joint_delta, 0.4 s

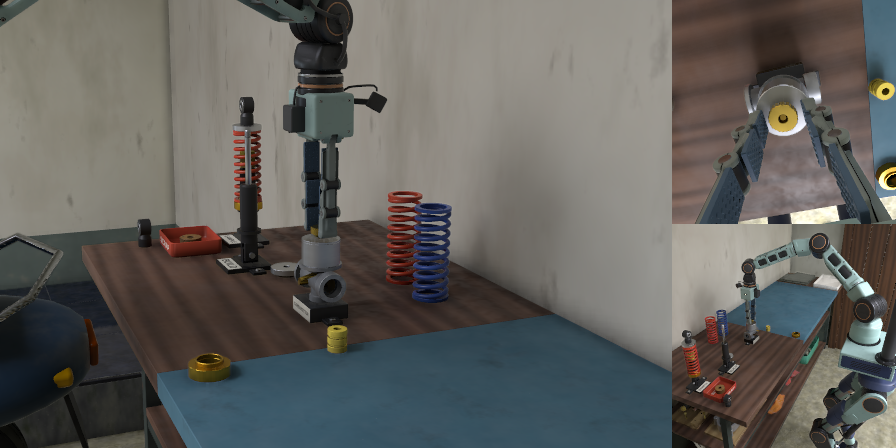R joints 25 51 44 76 -36 67 -162, 625 -2 144, 0 0 -100, 6 -100 0, 38. Torso joints 352. Base. Camera 173 -1177 441, 37 90 -24, 93 -37 1

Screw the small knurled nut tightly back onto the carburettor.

R498500499499501500503463
